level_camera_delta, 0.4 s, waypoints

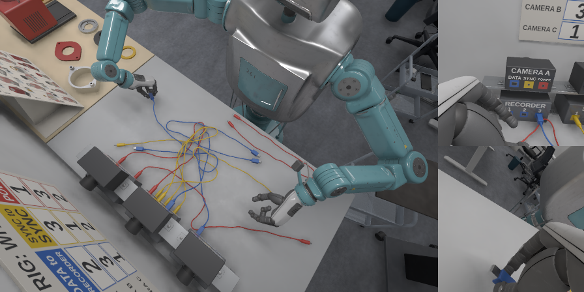R -263 761 533, 2 100 -5, 91 0 42, 3, tips 16 34 124, 17 58 125, 6 45 62. L 131 640 61, -67 71 22, 32 0 95, 13, tips 15 -27 124, 15 -66 125, 6 -44 74. Base. Camera 809, 4 93 37, 100 -4 0

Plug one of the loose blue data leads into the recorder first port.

R439504545500500501497t503514496i502488496m500500500 L500500500500500500501t500500500i500500500m499500500 B500500500
